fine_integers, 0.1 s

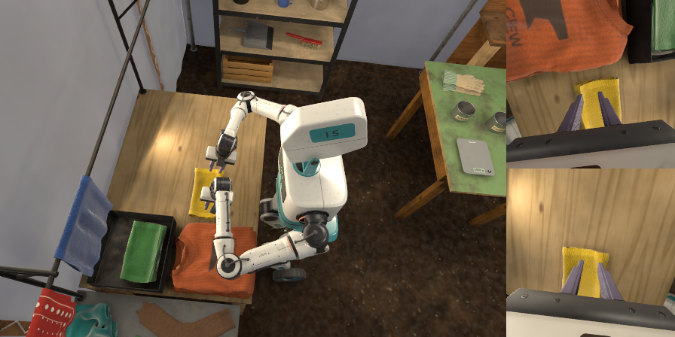R 409 -172 878, 21 -3 -98, -97 12 -21, 35. L 425 18 878, 20 -2 -98, 97 -12 20, 36. Base. Camera 341 550 2304, -7 -45 -89, -100 4 6
40877,-17165,87813,-19766,22443,-2410,3451,42491,1835,87780,22314,19771,2070,3611,0,0,0

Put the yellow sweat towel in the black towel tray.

40605,-17039,87613,-19766,22441,-2412,3851,42225,1739,87581,22315,19770,2069,3911,3,8,1
